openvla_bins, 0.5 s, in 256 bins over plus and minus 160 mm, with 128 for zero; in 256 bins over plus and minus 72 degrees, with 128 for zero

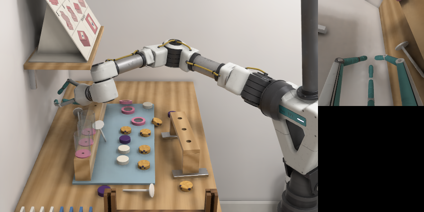R -398 -32 1811, -71 7 70, 10 99 0, 28, tips 0 -21 200, 18 10 200, -18 10 199. Base. Camera 868, 1 -90 -43

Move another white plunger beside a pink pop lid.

154 152 143 110 178 133 41 128 128 128 128 128 128 128 128 128 128 128 128
